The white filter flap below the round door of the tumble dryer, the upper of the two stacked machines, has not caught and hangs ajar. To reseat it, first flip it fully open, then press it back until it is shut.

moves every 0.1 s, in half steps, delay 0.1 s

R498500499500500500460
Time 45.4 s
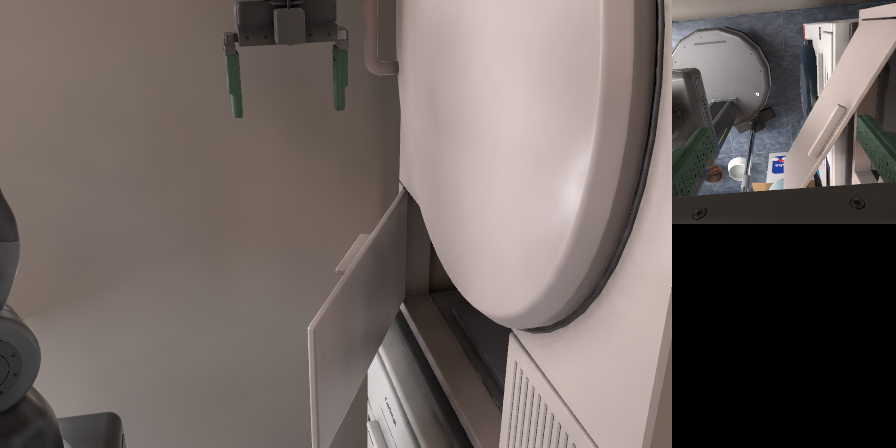C524 R483565474500600500598500519110e401506430

R495504488502502501460
R492512469504504500460
R493522444509506500500
R494530425512508499460
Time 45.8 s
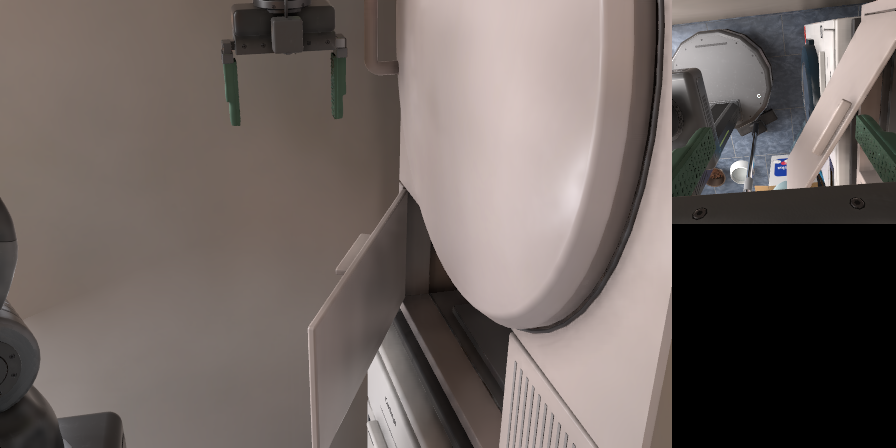C524 R482567469500600503599500517097e399506428

R500534414512510499460
R505536412512512499460
R514538413512512499460
R519538413511510501472
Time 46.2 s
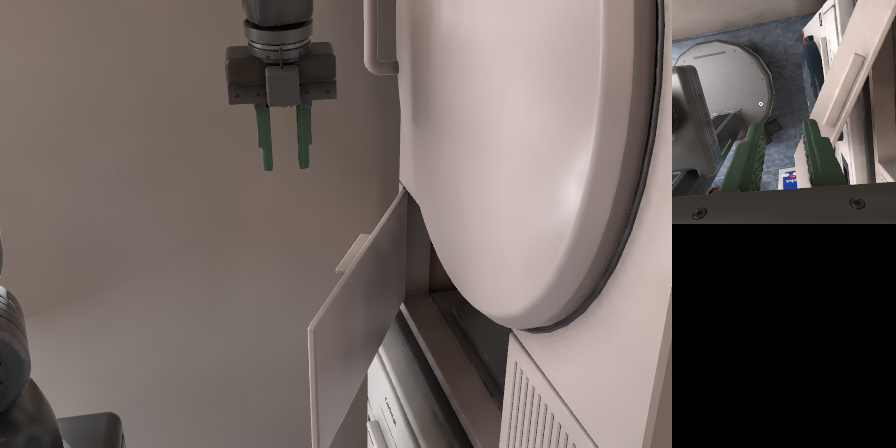C524 R483575450500599513600498509018e393506425

R522538415511510501500
R526538416512510499500
R530536416512510499500
R536536417511510501500
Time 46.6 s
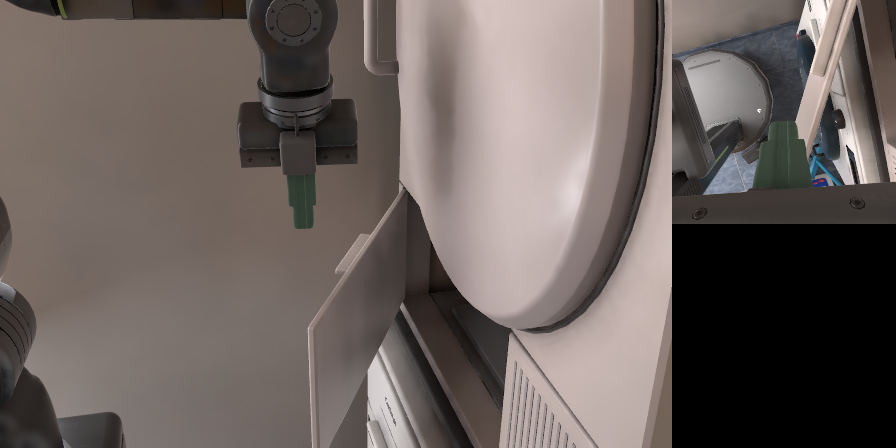C524 R489584431501597522600499501000e396506426

R539534421511510501500
R541534426512512499500
R535528442512510499500
R526520459507508499500
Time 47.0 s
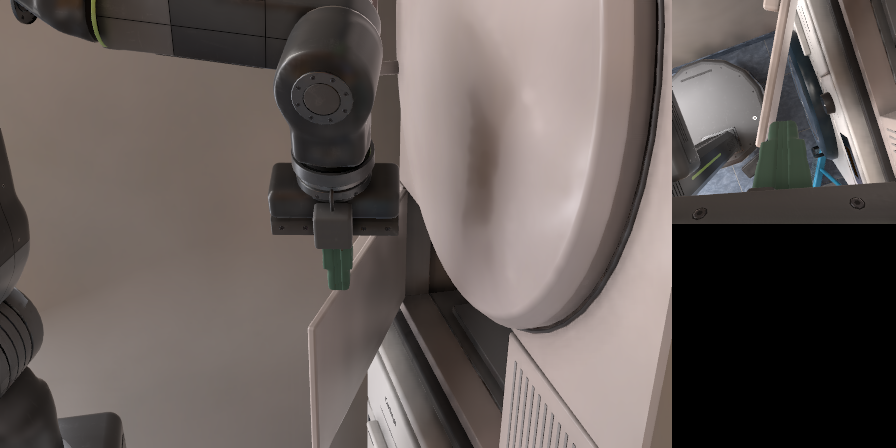C524 R498592414503595532600500492000e410507425

R515510476503504499500
R504502493
hold
hold
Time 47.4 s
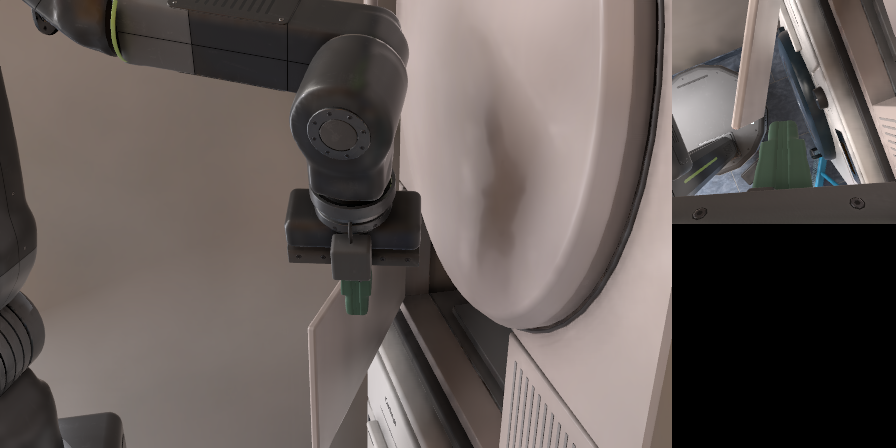C524 R501594409504594534599500490000e417508422

hold
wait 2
R495498504
hold
hold
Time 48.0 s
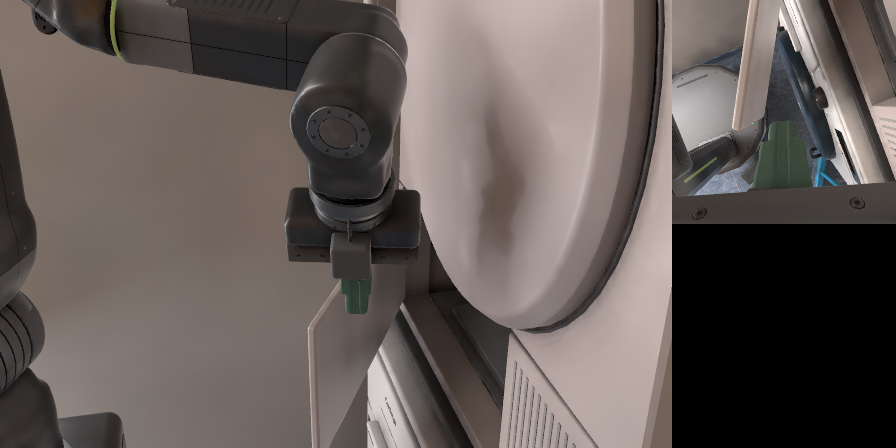C524 R501593410504594534599500490000e416508422

R496500503
R499516511
R502532522
R499544529
R488546532
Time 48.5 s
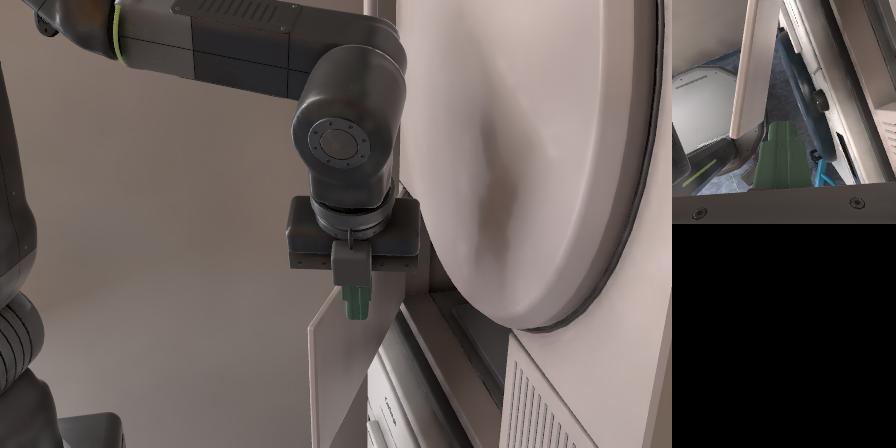C524 R501597412504594534599500490000e417508423

R473538535
R458524537500498500500
R447510538
R438504537503496499500
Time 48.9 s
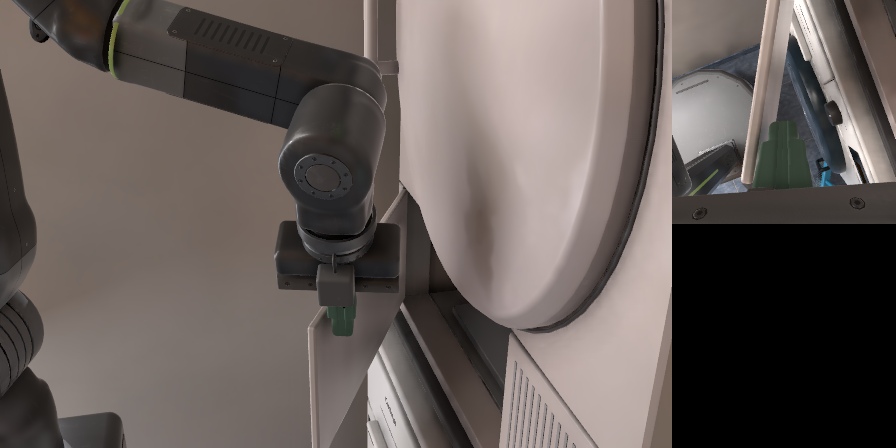C524 R496606419503594534600500490000e415508424

R424500542503494499500
R415498550502492501500
R414498561502492501500
R420500567503492499500
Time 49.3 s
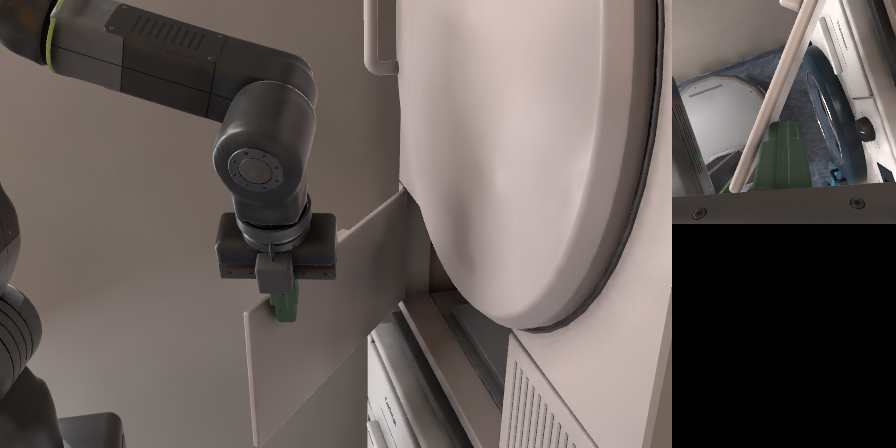C524 R480606428502594535600500495000e399506426

R428500573503492499500
R434498578504492502500
R440498584504492502500
R447498589502492501500
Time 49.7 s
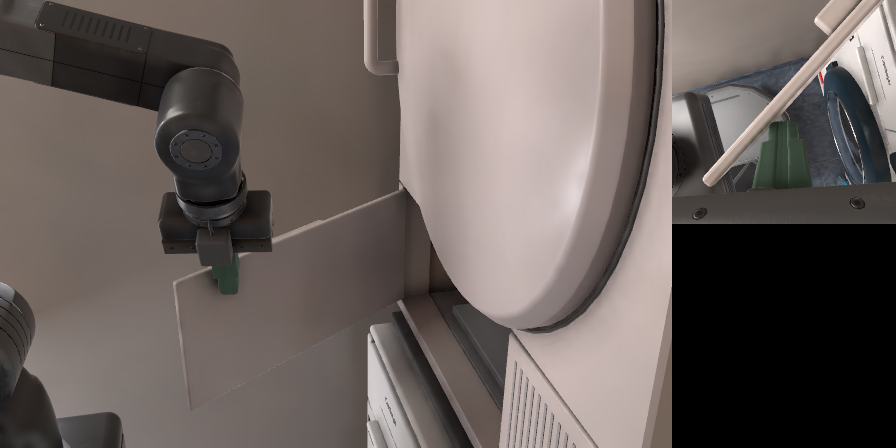C524 R464606444500593537600500501000e382507424

R452498592504490502500
R460500594504490500500
R468500596504492500500
R472498593504492500500
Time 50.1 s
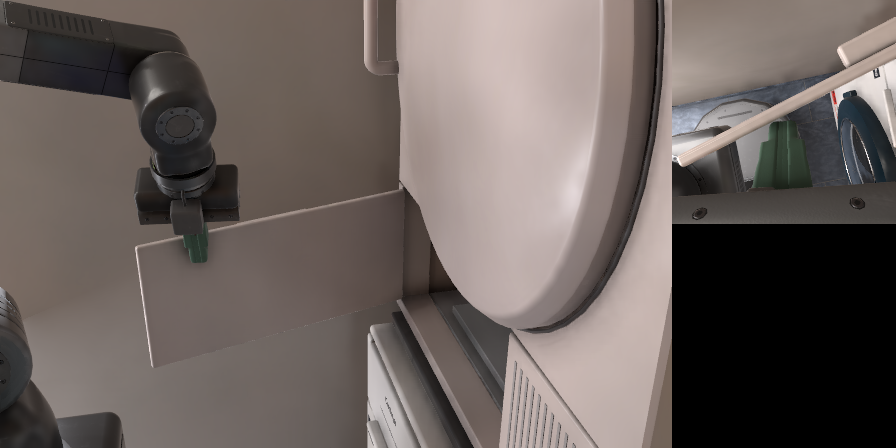C524 R454606464497592538600500507000e377509415

R480498582
R486498565502496501500
R491498547502496501500
R495498536502496501500
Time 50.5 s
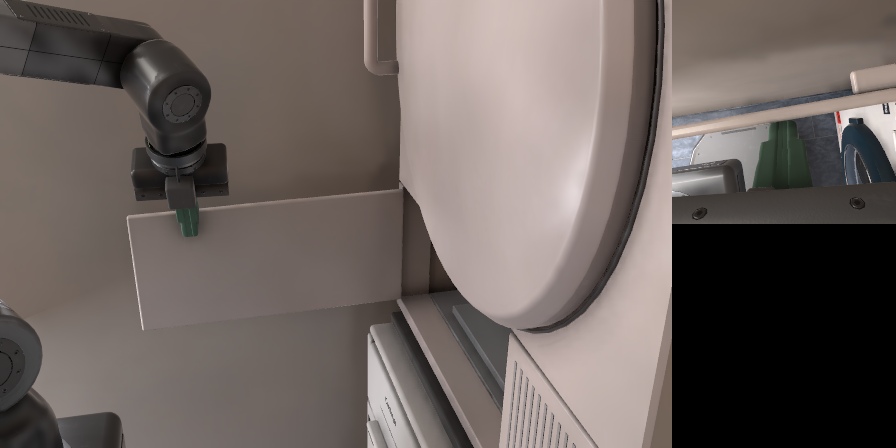C524 R448606481496592539599500512000e383508413

R495500527
R497500519502498501500
R499500511
hold
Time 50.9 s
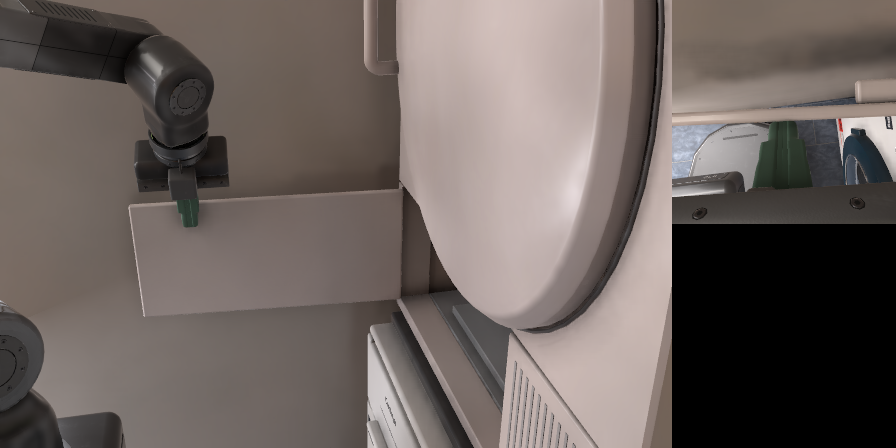C524 R448606487494592540599500514000e386507415

hold
R501480498
R504460493
R502450501
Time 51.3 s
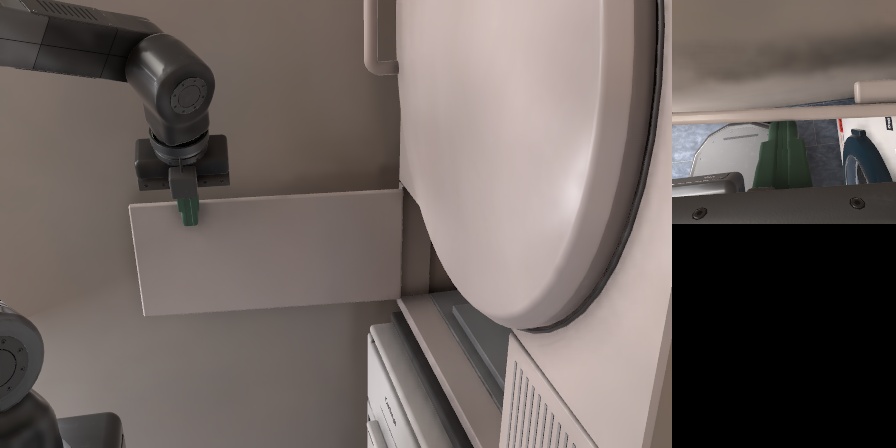C524 R448605487494591540599500514000e385508414

R499454515500502500500
R498470535
R496490547
R495514545
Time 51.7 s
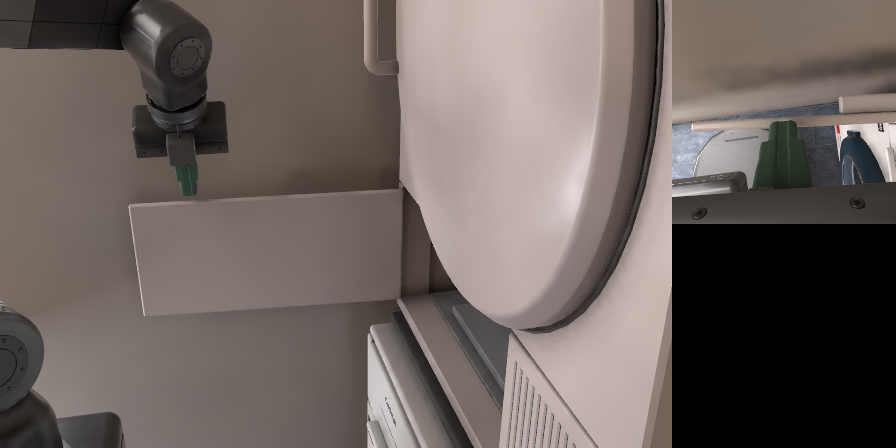C524 R448595490495591540599500513000e384508412

R496534534
R498542521
R499540511
R498530490501506498500
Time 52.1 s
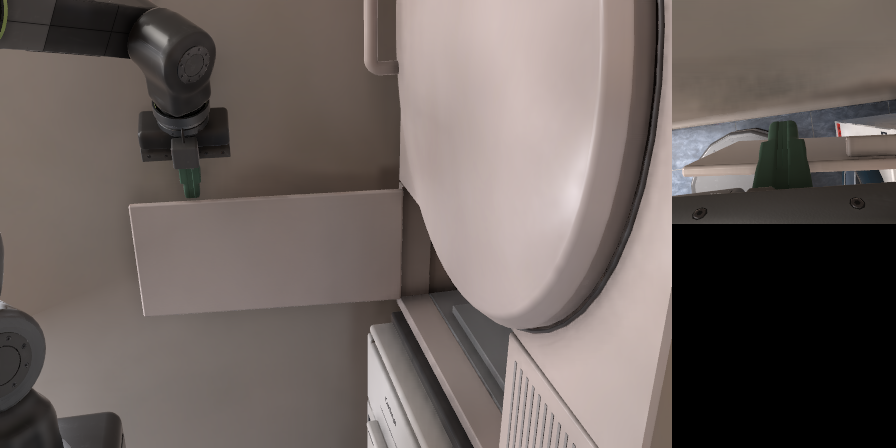C524 R447601498494591540599500513000e390507417

R499520472501512498500
R502508454502522501500
R505502439502530501500
R507504431503536499500
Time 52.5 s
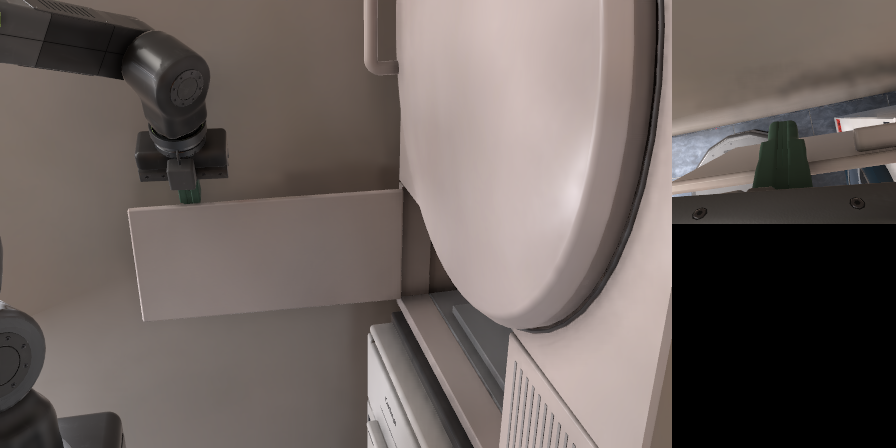C524 R448606493498591541600500504000e388507414

R511504427504538500500
R517504425504538500500
R521504425504538500500
R525504425505536498500
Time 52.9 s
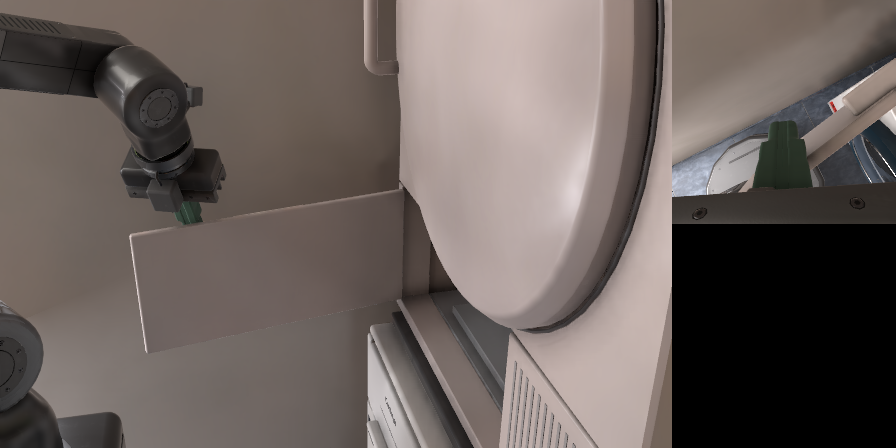C524 R451605477511589543597500476000e376510406

R533506425506536497500
R542506423506536497500
R551506420508536497500
R560508421509536496500
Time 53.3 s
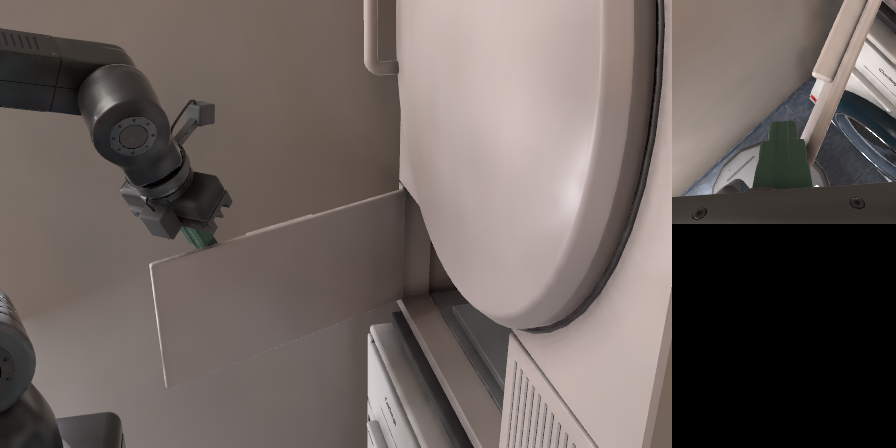C524 R459605461525586544587499451000e366512409

R568508422508534493500
R575508426511532492500
R579510431512532490500
R585510436511532488500
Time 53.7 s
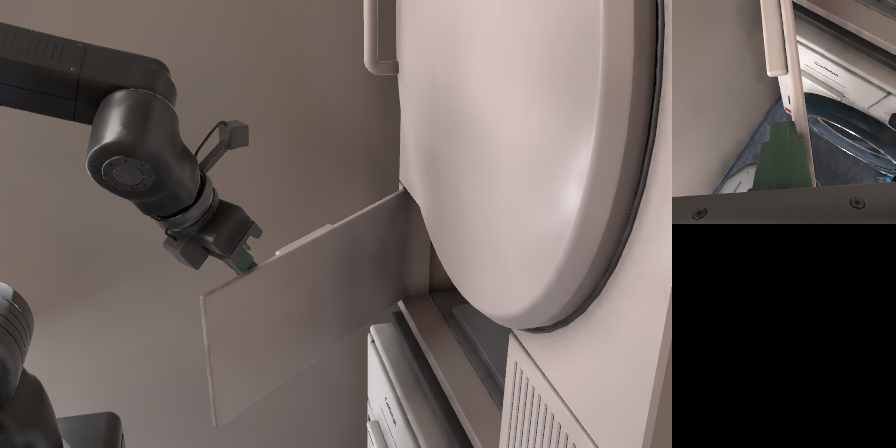C524 R474605445540581543573500432000e370510423

R592506444513530484500
R597508456511524483500
R597516465511518483500
R594526475512512481500
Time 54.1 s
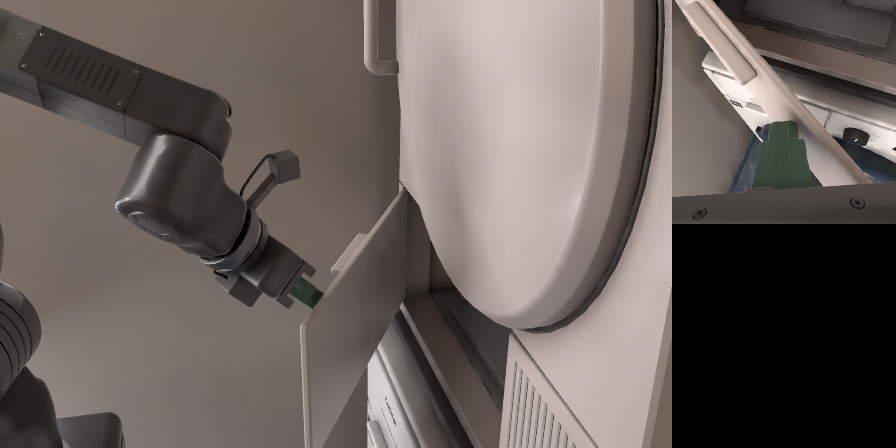C524 R494607432557572540557500418000e389507427

R591532482510510480500
R581532488509506482500
R570526496507502486500
R556518500506500488500
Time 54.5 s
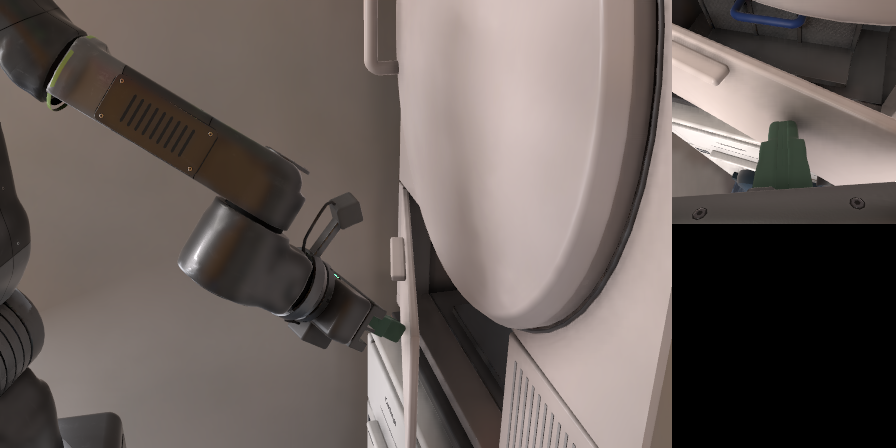C524 R514614428568561541551500414000e414508423

R544512503506500489500
R534506504505500491500
R527502505504500493500
R522502505504500493500
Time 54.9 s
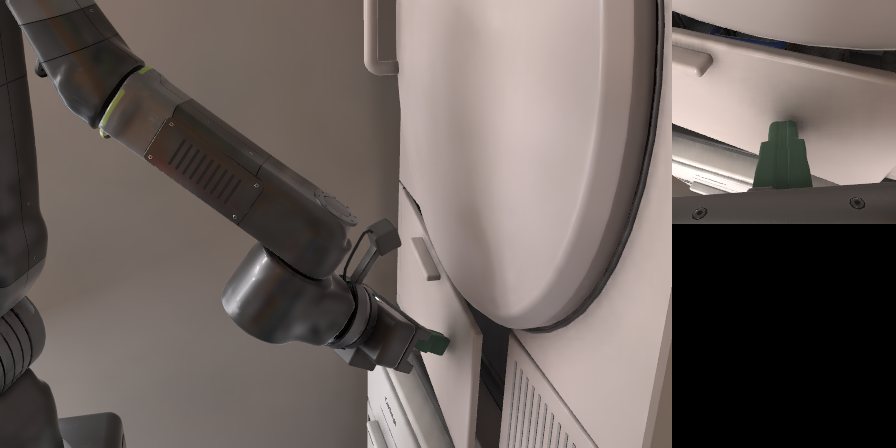C524 R525617428572554543551500414000e427511419

R519500503503500495500
R514500503502500496500
R512498504
hold
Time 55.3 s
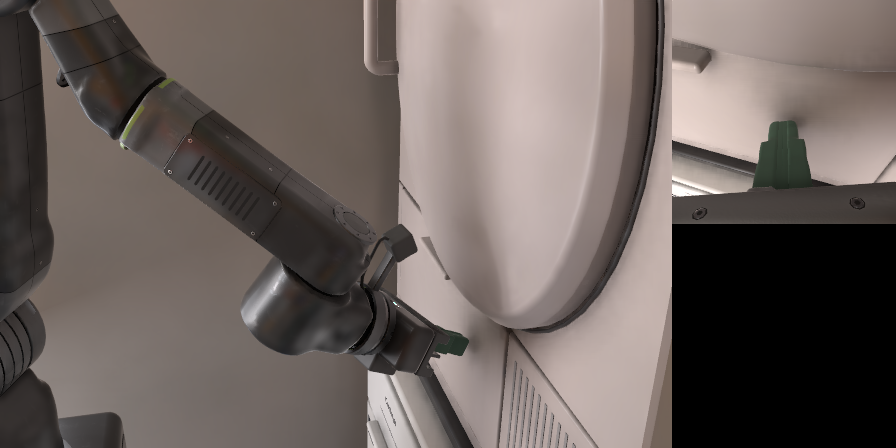C524 R530618428574550544551500414000e431512418

hold
hold
R477498497501500498540
R451494490501500498540
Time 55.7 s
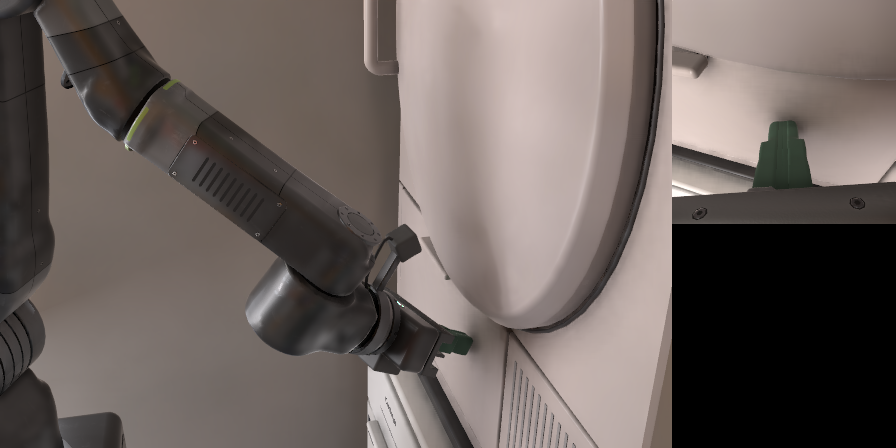C524 R530618429574550544551500414000e432512418

R431482482500500500540
R418472475500500500540
R420468472500500500540
R429466472500500500540
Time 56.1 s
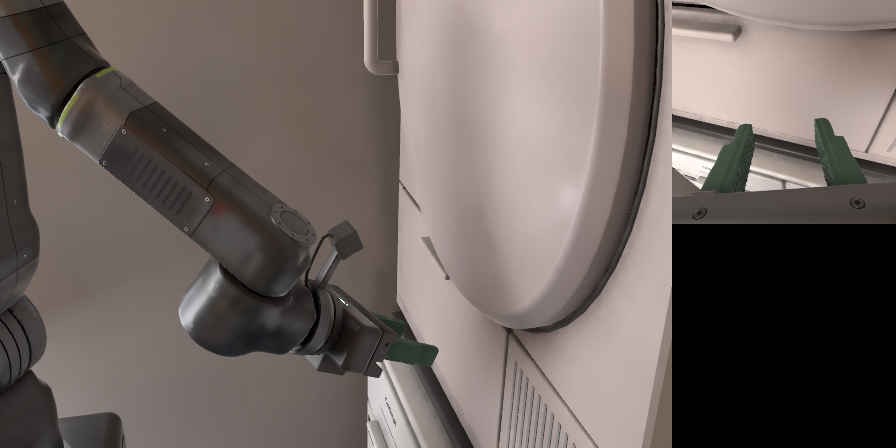C524 R515613424575549545551500414056e420509419

R449470478499500502540
R464478486499500502524
R483488493
hold
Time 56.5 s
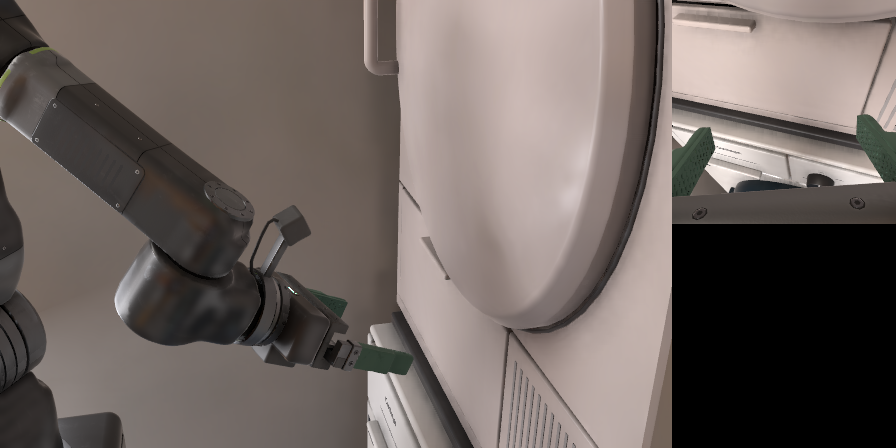C524 R505608419574550544551500414110e407507422

hold
hold
hold
hold
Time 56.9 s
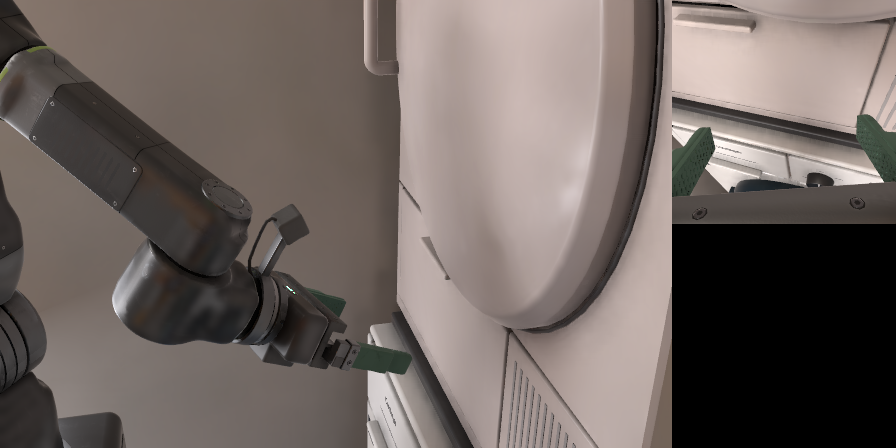C524 R505608419574550544551501414110e406507422

hold
hold
hold
hold
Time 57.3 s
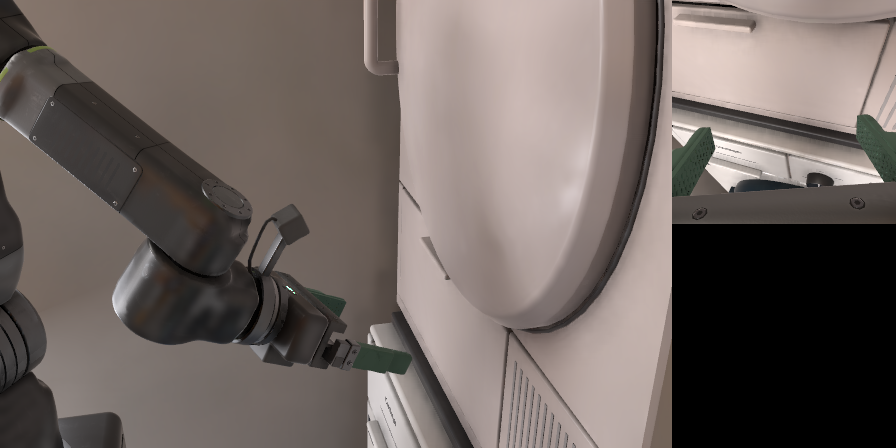C524 R505608419574550544551501414110e406507422

hold
hold
hold
hold
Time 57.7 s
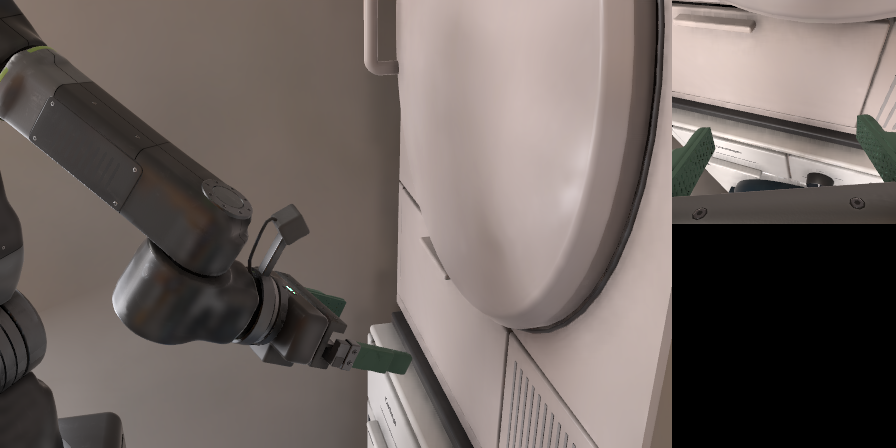C524 R505608419574550544551501414110e406507422

done
